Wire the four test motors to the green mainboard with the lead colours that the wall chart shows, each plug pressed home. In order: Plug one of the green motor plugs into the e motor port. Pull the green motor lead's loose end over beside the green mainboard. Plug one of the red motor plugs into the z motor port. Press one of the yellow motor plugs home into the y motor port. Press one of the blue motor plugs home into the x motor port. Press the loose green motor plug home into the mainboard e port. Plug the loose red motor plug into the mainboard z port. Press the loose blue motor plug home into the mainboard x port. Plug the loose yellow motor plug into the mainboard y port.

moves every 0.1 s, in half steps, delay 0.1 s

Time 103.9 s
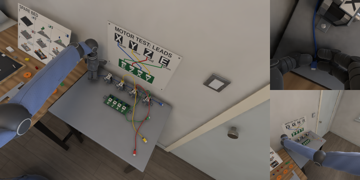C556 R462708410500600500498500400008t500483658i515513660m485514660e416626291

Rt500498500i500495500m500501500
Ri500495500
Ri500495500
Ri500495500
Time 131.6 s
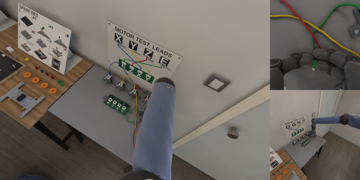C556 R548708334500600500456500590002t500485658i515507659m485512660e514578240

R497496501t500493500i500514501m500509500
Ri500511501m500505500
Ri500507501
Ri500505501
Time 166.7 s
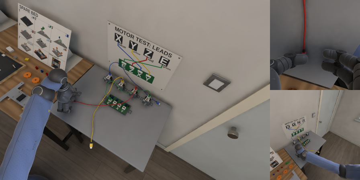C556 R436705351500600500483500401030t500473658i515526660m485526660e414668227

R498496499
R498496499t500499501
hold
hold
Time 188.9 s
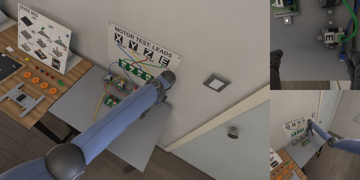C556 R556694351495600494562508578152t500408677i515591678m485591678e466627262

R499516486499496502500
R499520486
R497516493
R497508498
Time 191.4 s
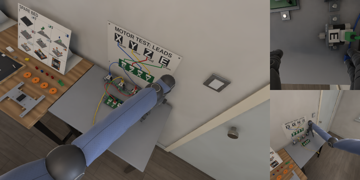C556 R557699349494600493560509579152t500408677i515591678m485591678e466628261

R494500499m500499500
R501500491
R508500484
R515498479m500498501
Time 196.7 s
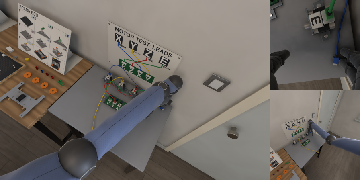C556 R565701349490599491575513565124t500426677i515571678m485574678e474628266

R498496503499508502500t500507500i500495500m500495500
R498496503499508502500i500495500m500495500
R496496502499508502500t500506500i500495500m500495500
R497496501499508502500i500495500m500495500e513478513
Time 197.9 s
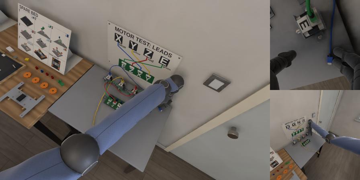C556 R565701351488599492585515551089t500443677i515554678m485556678e475624269

R497498501500508500500t500502500i500495500m500495500
R498496499500508500500t500504500i500495500m500495500
R498496499500508500500t500504500i500495498m500495500
R500496500500508500500t500505499i500495496m500495499
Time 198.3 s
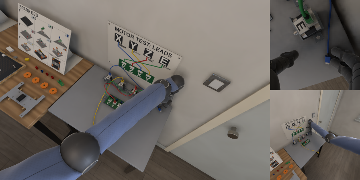C556 R566701352487599493588515545076t500449677i515547677m485550678e476623270

R500500500500508500500t500505497i500495494m500495498
R501506498500508500500t500505495i500495493m500493493
R499508497501508498500t500505492i500496493m500494492
R499508497501508498500t500504493i500496493m500496493
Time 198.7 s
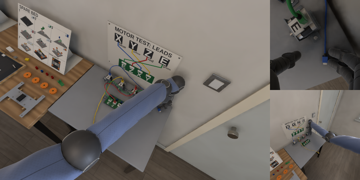C556 R567703352486599494590515540062t500456671i515540669m485541671e476621271

R498508499499508497500t500504493i500497494m500496493
R501506498499508497500t500503495i500496494m500496493
R501506498501506498500t500502496i500496495m500496493
R503502499501504498500t500506494i500496497m500496495
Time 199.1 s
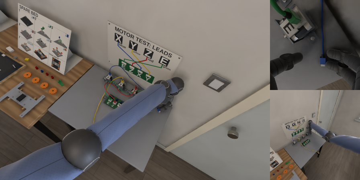C556 R567706352487599495593514535052t500461664i515535662m485536663e477620271

R501500498t500502496i500496499m500496498
R501498498t500506497i500495500m500496499
R504498498501500498500t500502499m500495500
R503496499t500506500i500495500m500495500
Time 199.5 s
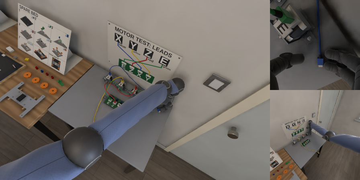C556 R569707353487599495593513534042t500466659i515530660m485531660e478618272

R501496498502500497500t500507500i500496500m500495500
R501494498t500505500i500495500m500495500
R499498497501500494500t500503500i500496500m500495500
R503494499501500494500t500502500i500497500
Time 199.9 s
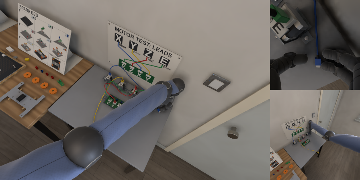C556 R570707353489599496593512534030t500473659i515524660m485525660e478617272

Rt500503500
Rt500500499
Rt500503498i500496499m500496499
Rt500501500i500499500m500499500
Rt500504499i500497499m500497499
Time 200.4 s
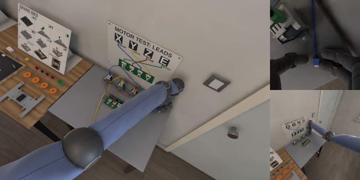C556 R571707354491600497593510535023t500476657i515521660m485521660e478618272

Rt500501501i500502500m500501500
Rt500500501
Ri500502501m500502501
R494494494
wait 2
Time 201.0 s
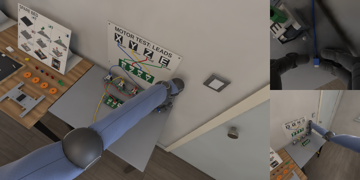C556 R570707353491600497593510535023t500477659i515522660m485522660e477619271

hold
R491494499
R487494502
hold
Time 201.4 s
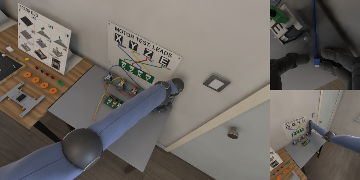C556 R570707353491600497593510535023t500477659i515522660m485522660e477619271

R494494499
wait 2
R495496497
R494498499
hold
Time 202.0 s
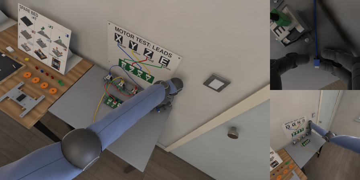C556 R569707354491600497593510535023t500477659i515522660m485522660e476620271

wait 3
Rt500506500i500495500m500495500
hold
Ri500495500m500495500
Rt500503500i500495500m500495500
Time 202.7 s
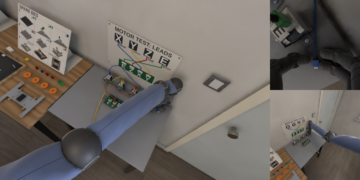C556 R569708354491600497593510535015t500481659i515519660m485519660e476620272

Rt500502500i500495500m500495500
Rt500503500i500495500m500495500
R495496497t500498500i500495500m500500499
Ri500495500
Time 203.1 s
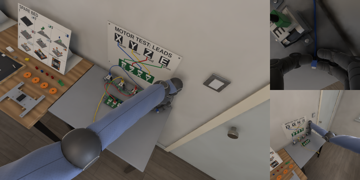C556 R569707354491600497593510535007t500484659i515512660m485514661e476620272

Ri500495500
Rt500503499i500500499m500497499
Rt500505498i500500498m500496499
Rt500506497i500499498m500495498
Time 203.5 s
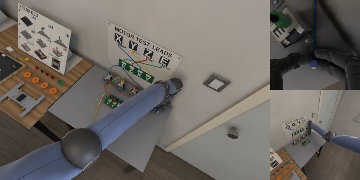C556 R569708354491600497593510535006t500483659i515509660m485514660e476620272

R496496495
hold
hold
R497496498
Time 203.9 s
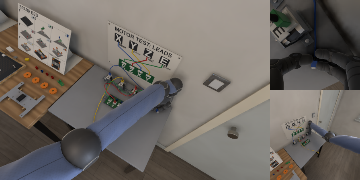C556 R569708354491600497593510535005t500484658i515509659m485514660e476620272

hold
hold
hold
hold
R495484497502502497500
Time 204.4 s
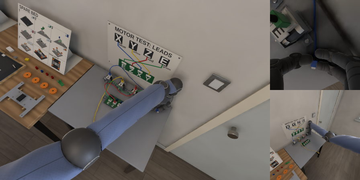C556 R569708354491600497593509535005t500484658i515509659m485514660e476620272

R495468497501504494500
R493450496502510485500
R490434496505514477500
R485426498509518470500
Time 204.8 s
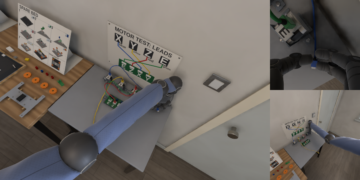C556 R568701354499600499595502530005t500484658i515509659m485514660e471632266

R483416501512520465500
R477414503514522462500
R469406505521524459500
R460398504527526456500
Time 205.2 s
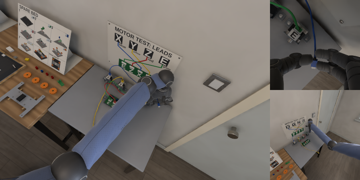C556 R565684355525597507596475514005t500484658i515509659m485514660e466647252

R445392506533524457500e493546428
R436392505538522460500e495538431
R420402505544518466500
R407416502548514471500
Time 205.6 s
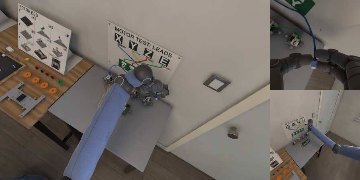C556 R556664356551583522586450492005t500484658i515509659m485514660e466654239

R392438500552510476500
R384462495554506481500e345596462
R392494488552504487500e323598448
R407520483548502494500e340584424
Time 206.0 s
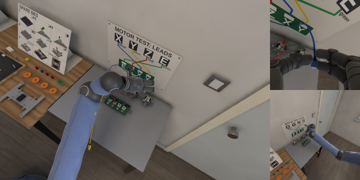C556 R533650356566559547575446463005t500484658i515509659m485514660e441674224

R422538483546500498500e347568416
R432558484547496500500e342556420
R437576488552494503500e352542417
R446592488556490508500e382530409
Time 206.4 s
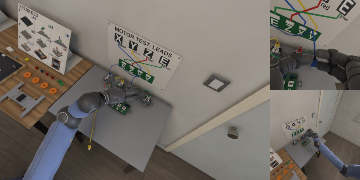C556 R517660353565541564576461448005t500484658i515509659m485514660e410685207

R456608492560486513500e419518411
R471614494560484518500e453510424
R483602497551484520500
R491580499537486516500
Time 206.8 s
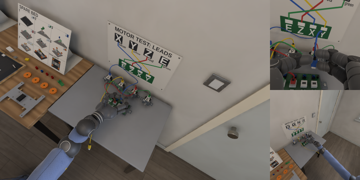C556 R510678353557521580582488445005t500484658i515509659m485514660e399688194

R496558500524490510500
R497536501513496506500
hold
hold
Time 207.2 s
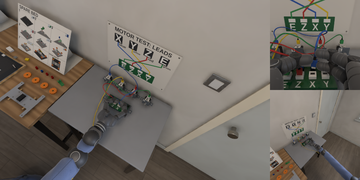C556 R509692353550509586586507450005t500484658i515509659m485514660e397688191

hold
hold
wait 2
R499498502
R498500503
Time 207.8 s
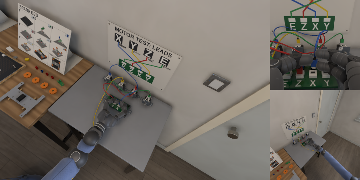C556 R509692353550509586586506450005t500484658i515509659m485514660e398688191

R499498502
hold
hold
hold
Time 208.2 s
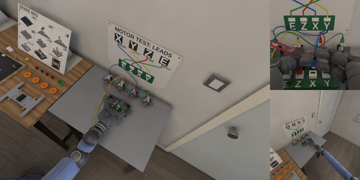C556 R509692353550509586586506450005t500484658i515509659m485514660e398688191

hold
R497498501499496497500
R495502501497492493500
R496504500495492492500
R497504501496492491500
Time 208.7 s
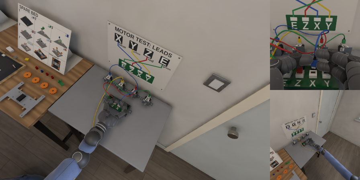C556 R509693354547509588588502453005t500484658i515509659m485514660e401688189

R496504502498490492500
R496504502497490493500
R496504502495490492500
R497504501496490491500
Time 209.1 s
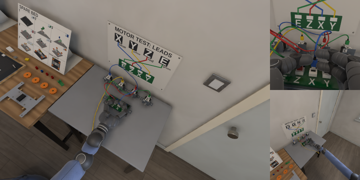C556 R508694354542509590591497458005t500484658i515509659m485514660e405687187

R496504500497492493500
R496502500
R497500501
R497500501
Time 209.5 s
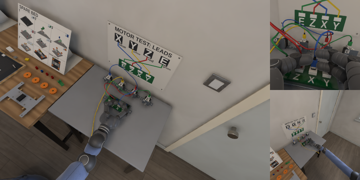C556 R508696354538509592592493462005t500484658i515509659m485514660e410687185

R498502499
R498502499
R498502499
R497502498
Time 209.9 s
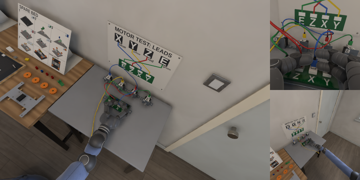C556 R508696355538509592592493462005t500484658i515509659m485514660e410687185

R497502498
R498496499
hold
hold
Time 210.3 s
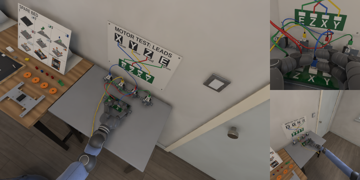C556 R508696354538509592592493462005t500484658i515509659m485514660e410687185

hold
hold
hold
R497498501
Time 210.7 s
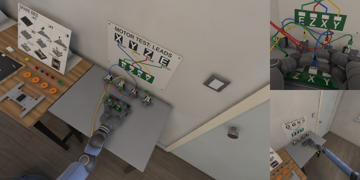C556 R508696354538509592592493462005t500484658i515509659m485514660e410687185

R497500501t500509496i500495497m500492497
R498504499501498498500t500515492i500490494m500487494
R498510499501494498500t500518489i500487492m500484491
R498512499500492500500m500483491
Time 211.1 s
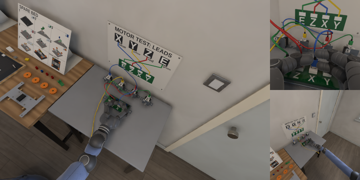C556 R508697354537508592593493463003t500485658i515507659m485515660e410687185

R501516498500492500500t500518489i500488493m500482491
R501518498500492500500
R501522498498492499500
R500528500497494501500m500481490
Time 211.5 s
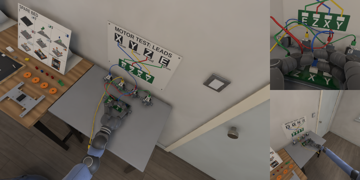C556 R507697354531508595595493469002t500485658i515505658m485515661e416686184

R502530501
R502530501
R502532501
hold
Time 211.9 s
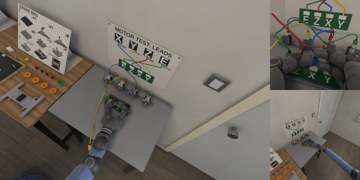C556 R507698354530508595595492470002t500486658i515506659m485515661e417686184

hold
R502516501
R502504501m500481490
R502502501t500513492i500494495m500486493
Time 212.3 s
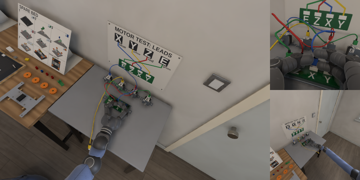C556 R507698354530509595595492470002t500486658i515506659m485515661e417686183

Rt500502498i500505499m500496497
R500502500t500495500i500512500m500503499
Rt500494501i500512501m500505500
Rt500494501i500509501m500506500
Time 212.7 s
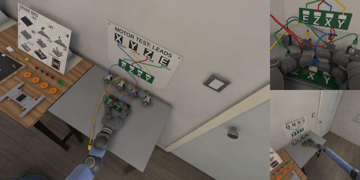C556 R508698355530509595595493470010t500483657i515516660m485515659e417686183

Rt500494501i500504500m500506501
Rt500495502i500501500m500506502
Rt500496502m500506502
Rm500506502
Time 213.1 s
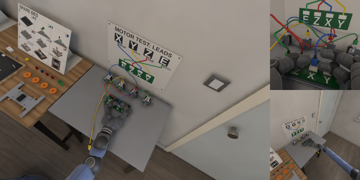C556 R508698354530509595595493470017t500479657i515519660m485517659e417686183

Rt500497502
Rm500505502
Rt500498502
R500500500
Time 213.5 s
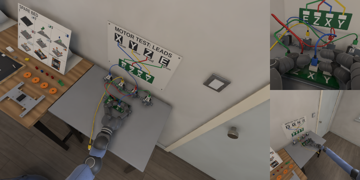C556 R508698354530509595595493471018t500479658i515519660m485519660e417686183

R500492500t500498502
R497484501t500502501i500497500m500500501
R497484501t500505500i500495500m500496500
Rt500506499i500495500m500494499
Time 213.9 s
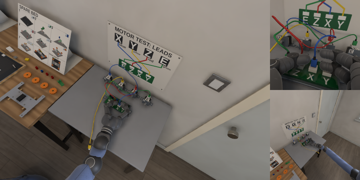C556 R508697354530509595595493470016t500480659i515517660m485520661e417686183

Rt500505499i500495500m500494499
Ri500495500m500495500
Rt500503500i500495500m500495500
Rt500503500i500495500m500499500
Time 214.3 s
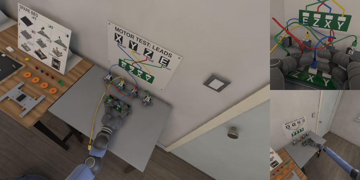C556 R508696354530509595595493470004t500485658i515511660m485513660e417686183

Rt500504500i500496500m500501500
Rt500504500i500497500
Rt500500499i500500499m500498499
Rt500502498i500498498m500495498
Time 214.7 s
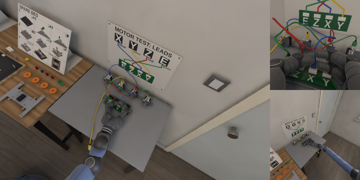C556 R508696354530509595595493470000t500488659i515507660m485514660e417686183

Rt500503497i500497498m500493498
Rt500502499i500498500m500495499
hold
R497498501t500505497i500498499m500494497
R497500501t500508495i500496497m500491496
R497504501t500509494i500495497m500490495
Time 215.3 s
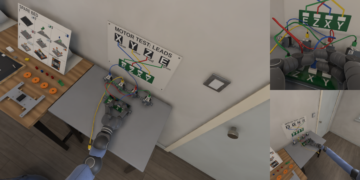C556 R508696354530509595595493470000t500488659i515504658m485513661e417686183

R497508501t500511493i500495497m500489494
R497514501t500512492i500495497m500487493
R497518501t500513491i500494497m500485492
R498522499t500514490i500494496m500483490
